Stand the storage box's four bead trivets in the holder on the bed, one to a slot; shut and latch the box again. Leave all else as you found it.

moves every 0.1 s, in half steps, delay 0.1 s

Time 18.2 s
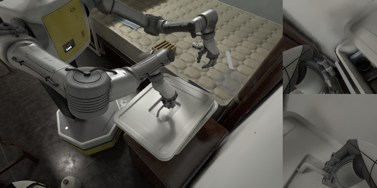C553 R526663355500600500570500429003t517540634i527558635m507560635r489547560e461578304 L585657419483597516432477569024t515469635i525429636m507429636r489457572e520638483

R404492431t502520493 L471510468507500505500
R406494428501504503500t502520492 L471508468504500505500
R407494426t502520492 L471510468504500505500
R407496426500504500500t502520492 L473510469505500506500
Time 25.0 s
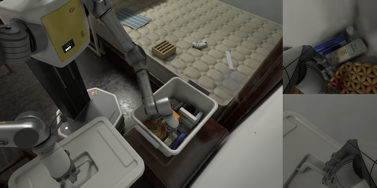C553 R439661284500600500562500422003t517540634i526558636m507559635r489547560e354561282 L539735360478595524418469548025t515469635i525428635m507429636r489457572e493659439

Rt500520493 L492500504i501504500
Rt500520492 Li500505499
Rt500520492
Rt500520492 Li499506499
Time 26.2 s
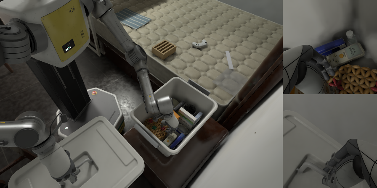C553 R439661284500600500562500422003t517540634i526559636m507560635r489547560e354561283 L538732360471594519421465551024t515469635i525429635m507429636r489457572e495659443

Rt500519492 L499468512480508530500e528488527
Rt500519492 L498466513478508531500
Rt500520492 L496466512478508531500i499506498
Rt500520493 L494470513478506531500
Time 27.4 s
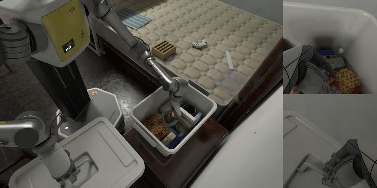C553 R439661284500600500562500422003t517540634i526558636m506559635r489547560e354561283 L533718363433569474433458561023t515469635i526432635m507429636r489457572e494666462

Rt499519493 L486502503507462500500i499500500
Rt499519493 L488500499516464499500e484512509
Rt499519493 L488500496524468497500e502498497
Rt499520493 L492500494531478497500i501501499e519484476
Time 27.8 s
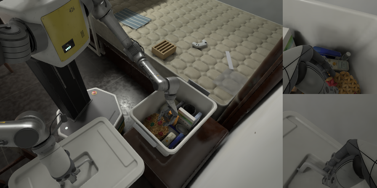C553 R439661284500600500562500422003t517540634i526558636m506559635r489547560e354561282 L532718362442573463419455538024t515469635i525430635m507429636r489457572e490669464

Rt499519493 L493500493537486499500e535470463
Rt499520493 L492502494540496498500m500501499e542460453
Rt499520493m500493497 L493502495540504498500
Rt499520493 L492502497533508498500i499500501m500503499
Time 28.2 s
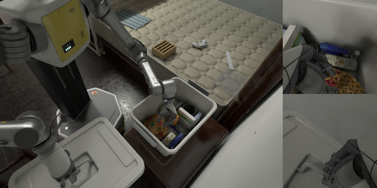C553 R439661284500600500562500422003t517540634i526558636m506559635r489547560e354561282 L532719361446581477416450519025t515469635i526430634m507427636r489457572e497662456

Rt499520492 L491502499527510499500
Rt499519492m499493496 L489502502523510499500m500504498
Rt499519492 L491502503520508499500m500505498
Rt498519493 L495500504513506499500
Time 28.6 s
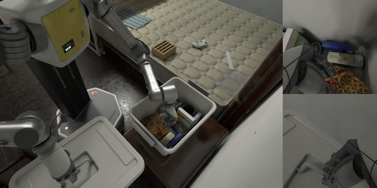C553 R439661284500600500562500422003t517540634i526558636m507560635r489547560e354561282 L530719361446584496416448515024t515469635i525430636m507430635r489457572e499658449

Rt498519493 Lm500500501
Rt498519493 Lm500499501
Rt498520493 L499498502
Rt498520493 L499498502501500498500t501497500i500502500m500501500
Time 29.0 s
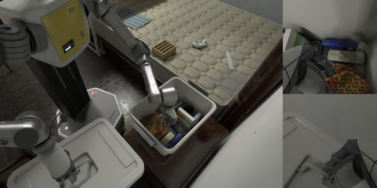C553 R439661284500600500562500422003t517540634i526558636m506559635r489547560e354561282 L530719362447585500416447514024t515469635i525430636m507430635r489457572e499657447

Rt498520493m500493497 L493496507507498497500t501494500i500505500m500505500
Rt498519493 L483494515512498496500t501493500i500505500
Rt498520493 L477492516512500501500t501494500i500506500m500505500
Rt498520493 L473490511507500507500t501494500i500506500m500506500
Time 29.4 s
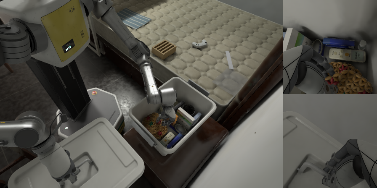C553 R439661284500600500562500422003t517540634i526558636m507559635r489547560e354561282 L528719363448585504415448510013t516463635i525434636m507434636r489457572e498658447

Rt498519493 L474484506503500509500t501495500i500506500m500506500
Rt498519492 L472482505502500508500t501495500i500506500m500506500
Rt498519492 L479484505t500496499i500503499m500502499e505496503
Rt498519493 L485490504t501489496i499505497m500504497r500499498e511492505
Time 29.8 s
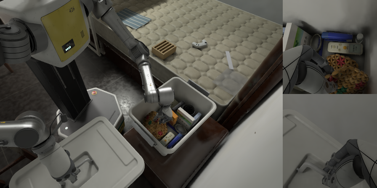C553 R439661284500600500562500422003t517540634i526558636m507560635r489547560e354561282 L523716364444582506418443509005t517460636i526439637m507439636r489457572e498658448

Rt498519493 L489492502t502482493i498508496m499506496r500500497e514490505
Rt498519493 L492492502t502481492i498509496m499507496r500500497e512490504
Rt498519493 L493492503t502482493i498510496m499508496r500500497e509492501
Rt498519493 L498492503t502483494r500500497
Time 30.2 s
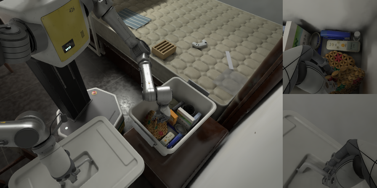C553 R439661284500600500562500422003t517540634i526558636m507560635r489547560e354561282 L521715364444582506418443509004t517459634i526439635m506439635r489457569e500657449

Rt498519493 L498492503t502482494i498510497m500507497r500500497
Rt498519493 L499488502499500497500t502482493r500499497e512490504
Rt498519493 L502480501499500494500t502482493r500499497e523480506
Rt498519493 L507466500498500492500t502482493r500499497e524478507
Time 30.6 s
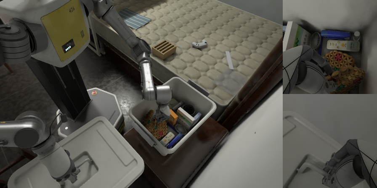C553 R439661284500600500562500422003t517540634i526558636m507560635r489547560e354561282 L521713365445583506417444509004t517459634i526439636m507439635r489456565e503655451

Rt498519493 L512432501498494482500t502482494r500499497e522480508
Rt498519493 L513402502498488474500t501482494e522480508
Rt498519493 L519384511499484473500t501482494r500499498e525474505
Rt498519493 L522386520500484476500t502482493r500499499e525470505
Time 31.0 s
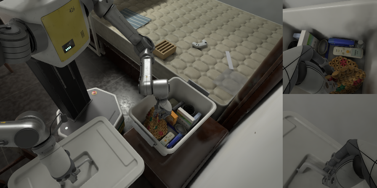C553 R439661284500600500562500422003t517540634i526558636m507559635r489547560e354561283 L524698364457590502410456505004t517459635i526439636m507439635r489455561e508651453

Rt497519493 L527388528501484481500t501482493r500499499e536458511
Rt497519493 L529388532500484483500t501482493e556430517
Rt497519493 L532392542501484484500t501482493e570408529
Rt497519493 L534396550502482487500t501482493e572392537
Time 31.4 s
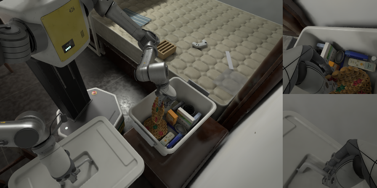C553 R439661284500600500562500422003t517540634i526558636m507559635r489547560e354561282 L530676370470595498405470495004t517459634i526439636m507439635r489453560e518639458

Rt497519493 L536402561502480489500t501482493e566386545
Rt497519493 L537408569503480492500t501482493e559378555
Rt497519493 L539414578503480495500t501482493e549376563
Rt497519493 L537422577502478497500t501482493e537380562
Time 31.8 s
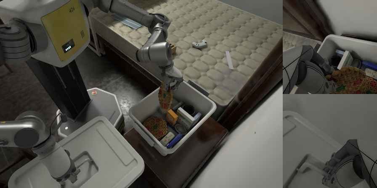C553 R439661284500600500562500422003t517540634i526558636m507559635r489547560e354561282 L538658382479598495404478481004t517459634i526439636m507439635r489453560e530615469

Rt497519493 L526446554t501482493e521416544
Rt497519493 L510476524502494501500t501482493
Rt497519493 L503494507502498501500t501482493
Rt497519493 Lt501482493i498510496
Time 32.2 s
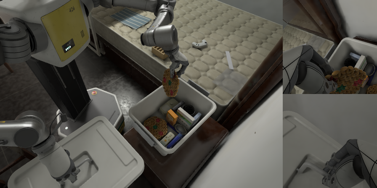C553 R439661284500600500562500422003t517540634i526558636m507559635r489547560e354561282 L542649390480598494406479473004t517459634i526439636m507439635r489453560e532605475

Rt497519493 L503498507t501482493
Rt497519493 L520500538502490497500t501482493e505468525
Rt497519493 L545504575505476493500t501482493e507432553
Rt497519493 L560504600505468493500t501482493e504414568
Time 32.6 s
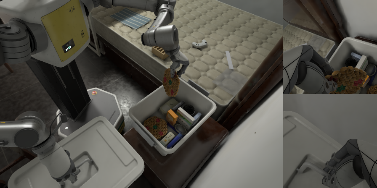C553 R439661284500600500562500422003t517540634i526558636m507560635r489547560e354561282 L545649395482598495407481468004t517459634i526439636m507439635r489453560e533598481

Rt497519493 L558504606505468493500t501482493e499418565
Rt497519493 L553506607505468493500t501482493e493446566
Rt497519493 L547506608506466495500t501482493e490476564
Rt497519493 L543510610506466495500t501482493e485496560
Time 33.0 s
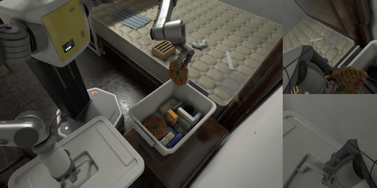C553 R439661284500600500562500422003t517540634i526558636m507560635r489547560e354561282 L557651416488599494416487447004t517459634i526439636m507439635r489453560e532586495

Rt497519493 L540510610506466495500t501482493e484500559
Rt497519493 L534514613506466495500t501482493e483500564
Rt497519493 L528514614506466495500t501482493e480498561
Rt497519493 L523514615506466495500t501482493e477498557
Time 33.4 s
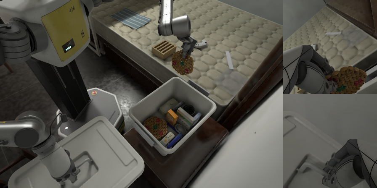C553 R439661284500600500562500422003t517540634i526558636m507559635r489547560e354560282 L565654438492600496432492428004t517459634i526439636m507439635r489453560e528586508

Rt497519493 L520514616506466495500t501482493e476498556
Rt497519493 L514516617503466495500t501482493e472498558
Rt497519493 L507518617503466495500t501482493e469500559
Rt497519493 L501518618504466498500t501482493e467496558
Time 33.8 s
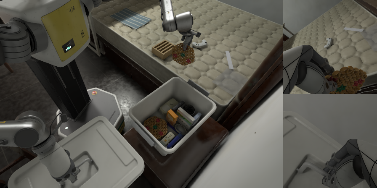C553 R439661284500600500562500422003t517540634i526558636m507559635r489547560e354561283 L569657462497600497451496413004t517459634i526439636m507439635r489453560e522585521

Rt497519493 L497518617504468498500t501482493e468494551
Rt497519493 L493518616504468498500t501482493e466492549
Rt497519493e509498497 L487522615504468498500t501482493e463494550
Rt496519493 L480520613503468499500t501482493e463492547
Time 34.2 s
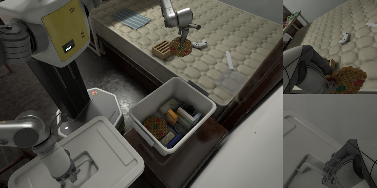C553 R439661284500600500562500422003t517540634i526558636m507560635r489547560e353561283 L569662486499600499472499404004t517459634i526439636m507439635r489453560e514583533

Rt496519493 L478522613501468498500t501482493e461488546
Rt496519493 L472524612501470498500t501482493
Rt496519493 L469520612503470499500t501482493
Rt496519493 L463522610502470501500t501482493
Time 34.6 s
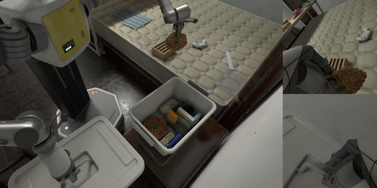C553 R439661284500600500562500422003t517540634i526558636m507560635r489547560e354561283 L564667509500600500494500400004t517459634i526439636m507439635r489453560e505581543

Rt496519493 L461522609500470500500t501482493
Rt496519493 L459522608501472498500t501482493
Rt496519493 L458524610501472498500t501482493
Rt496519493 L458524610502472501500t501482493
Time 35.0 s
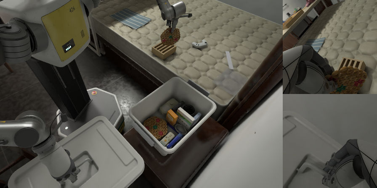C553 R439661284500600500562500422003t517540634i526558636m507560635r489547560e354561282 L557672531500600500515500401004t517459634i526439636m507439635r489453560e496577550

Rt496519493 L459522608502472501500t501482493m500507497
Rt496519493 L459522608500472500500t501482493i498510496
Rt496519493 L460522604500472500500t501482493
Rt496519493 L472512568500482500500t501483494m499507497
